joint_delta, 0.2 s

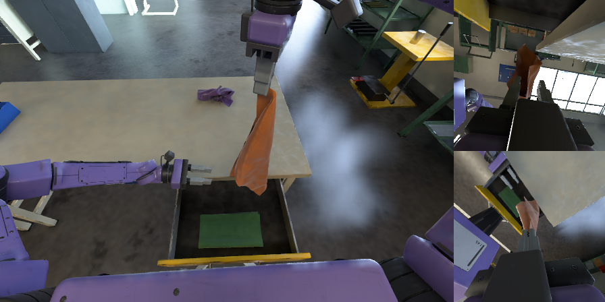R joints 146 27 71 90 2 -124 39, 418 -88 1274, 0 0 -100, 89 -45 0, 2. L joints 95 51 45 108 39 -45 49, 418 49 916, -1 -98 -21, 100 -1 0, 36. Torso joints 769. Base. Head -3 54. Camera 123 -4 1475, 58 -3 -81, -5 -100 0

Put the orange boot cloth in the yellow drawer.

R500500500500500500500498 L484481518492512510489501 B500500500
